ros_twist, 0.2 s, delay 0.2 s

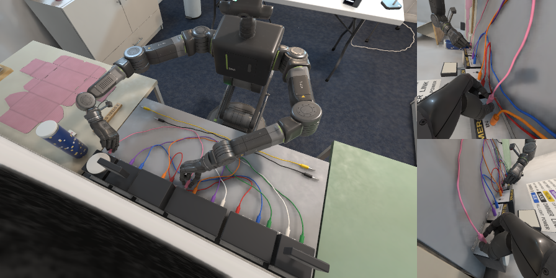R 718 -398 41, 58 0 -81, 0 100 0, 4, tips 17 34 124, 17 61 125, 6 45 63, -10 42 56, -22 42 51. L 720 -6 39, 67 -2 -74, 3 100 0, 4, tips 17 -34 124, 16 -61 125, 7 -45 63, -10 -43 56, -22 -42 51. Base. Camera 872 182 789, -44 -22 -87, -40 91 -3

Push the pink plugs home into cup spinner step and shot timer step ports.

right_twist: {linear: {x: -0.037, y: -0.001, z: -0.007}, angular: {x: -0.01, y: -0.19, z: 0.00}}
right_gripper: {position: 0.005}
right_thumb: {thumb_x: -0.004, thumb_y: -0.007, thumb_z: 0.000}
right_index: {index_x: 0.000, index_y: 0.000, index_z: 0.000}
right_middle: {middle_x: 0.001, middle_y: -0.004, middle_z: 0.009}
right_ring: {ring_x: 0.000, ring_y: -0.001, ring_z: 0.005}
right_little: {little_x: 0.000, little_y: 0.000, little_z: 0.000}
left_twist: {linear: {x: -0.040, y: 0.000, z: -0.006}, angular: {x: 0.01, y: 0.01, z: 0.04}}
left_gripper: {position: 0.008}
left_thumb: {thumb_x: 0.000, thumb_y: 0.005, thumb_z: 0.000}
left_index: {index_x: 0.000, index_y: 0.000, index_z: 0.000}
left_middle: {middle_x: 0.000, middle_y: 0.005, middle_z: 0.020}
left_ring: {ring_x: 0.001, ring_y: 0.010, ring_z: 0.015}
left_little: {little_x: 0.000, little_y: 0.008, little_z: 0.015}
cmd_vel: {linear: {x: 0.000, y: 0.000}, angular: {z: 0.00}}
